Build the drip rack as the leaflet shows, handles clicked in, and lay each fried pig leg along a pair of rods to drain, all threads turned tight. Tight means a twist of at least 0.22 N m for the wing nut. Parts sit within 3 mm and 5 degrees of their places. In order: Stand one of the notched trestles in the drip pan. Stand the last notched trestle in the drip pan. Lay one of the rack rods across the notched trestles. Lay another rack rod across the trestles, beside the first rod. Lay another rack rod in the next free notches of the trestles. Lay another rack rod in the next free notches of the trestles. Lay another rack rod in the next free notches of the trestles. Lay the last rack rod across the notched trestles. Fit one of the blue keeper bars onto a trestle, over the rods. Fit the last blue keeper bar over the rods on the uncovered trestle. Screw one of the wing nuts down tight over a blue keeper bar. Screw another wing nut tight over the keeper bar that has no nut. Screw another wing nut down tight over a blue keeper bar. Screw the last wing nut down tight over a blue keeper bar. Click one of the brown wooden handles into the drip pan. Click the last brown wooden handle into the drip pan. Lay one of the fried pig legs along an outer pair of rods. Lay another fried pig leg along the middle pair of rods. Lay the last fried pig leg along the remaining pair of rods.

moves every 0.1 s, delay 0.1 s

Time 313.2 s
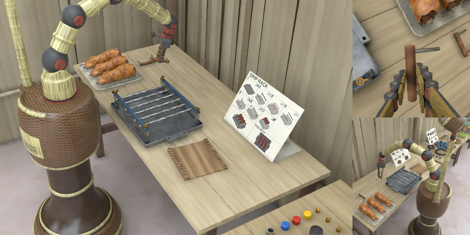C536 R476817843475594523501476597019e423694775

R506489459493523515500
R506489460493523514500
R505491461493523515500
R505492461493523515500
R505493460493522515500
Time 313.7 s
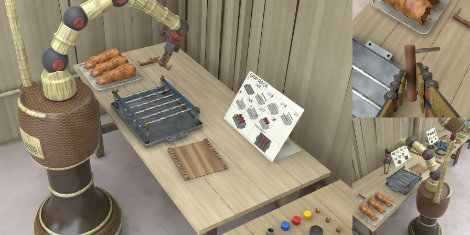C536 R480812821461588526548496588019e430692763

R505493460493522516500
R505494461492522516500
R505494461492521516500
R504494461493521517500
R504496461493521517500
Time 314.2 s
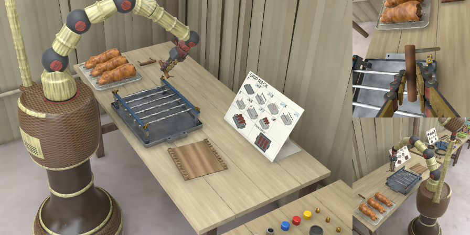C536 R484809800448579533577526559019e438695751

R505497460493520517500
R505497460493520518500
R505498460493520519500
R505499459493519519500
R505500458493518519500
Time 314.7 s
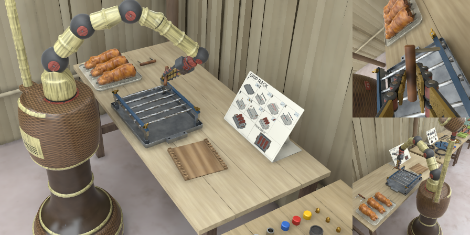C536 R488808778439565546578558521019e446702735

R506500458493518520500
R505502457493518520500
R505503456494517521500
R506504454495516521500
R507507450495516521500
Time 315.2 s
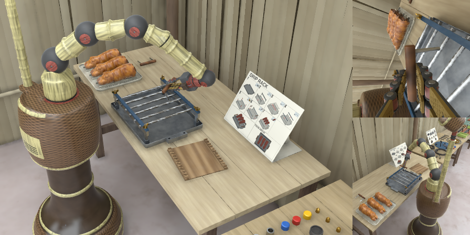C536 R493810754436548560552585488019e453714717

R508510446495516517500
R508515443497514511500
R508519443499512505500
R507525447499511501500
R506529455499509499500
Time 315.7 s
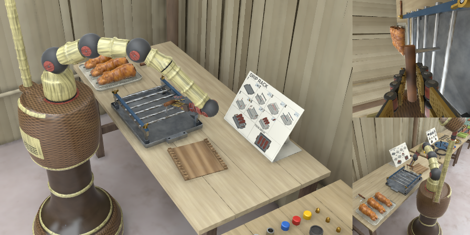C536 R499817724444536575521593472019e456731695

R505532467500506499500
R503531479500503499500
R501527490500502499500
R499518497
R498507500
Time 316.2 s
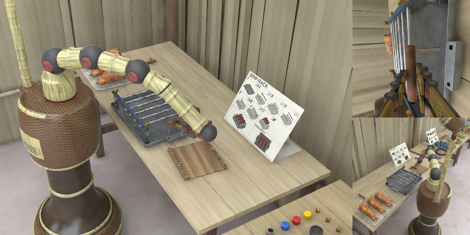C536 R502834707452536580518593469019e455749683

hold
hold
hold
hold
R497498501
R497498502
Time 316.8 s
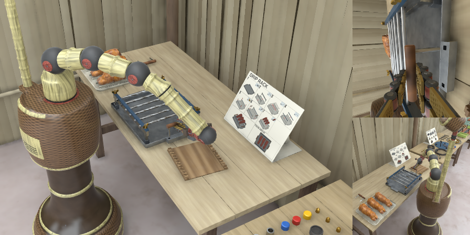C536 R502836707452536580519593469019e455751683

hold
hold
hold
R499504500
R499509500500500501500
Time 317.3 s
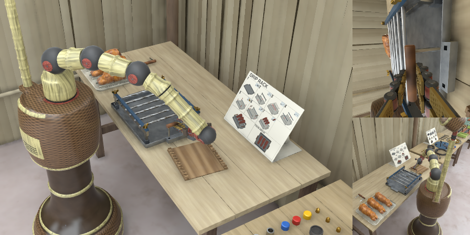C536 R502837707452536580519593469019e455750683

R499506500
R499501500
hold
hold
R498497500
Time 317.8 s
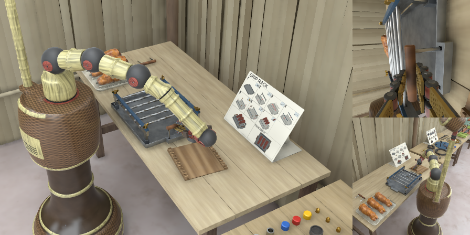C536 R502840707452536580518593469019e456754683

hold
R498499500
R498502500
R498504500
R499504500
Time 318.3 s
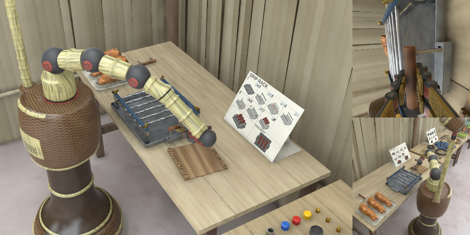C536 R502841707452536580518593469016e456754683

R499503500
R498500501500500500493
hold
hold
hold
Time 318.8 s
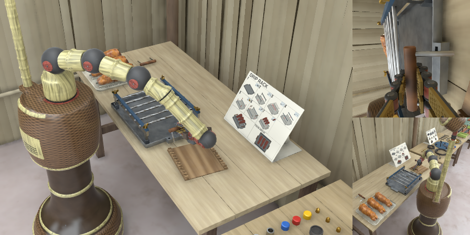C536 R502842707452536580518593469017e456756683

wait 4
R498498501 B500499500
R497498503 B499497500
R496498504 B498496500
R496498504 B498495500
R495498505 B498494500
